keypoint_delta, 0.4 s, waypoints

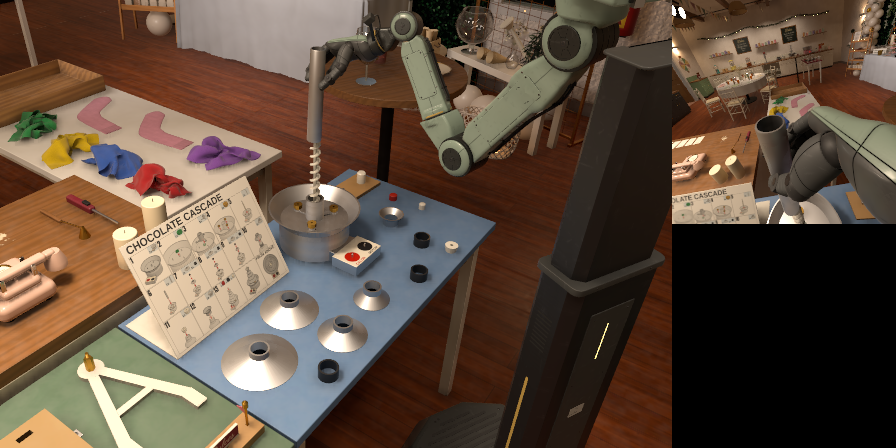R -31 597 1538, -60 69 -40, -56 0 83, 32, tips 20 28 149, 31 79 150, 7 79 150, -13 52 68. Base. Camera 1113, 2 56 83, 100 -3 0

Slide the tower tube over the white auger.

R496502496497509518513507494t503527493i498486496m500488496r500500500 B500500500
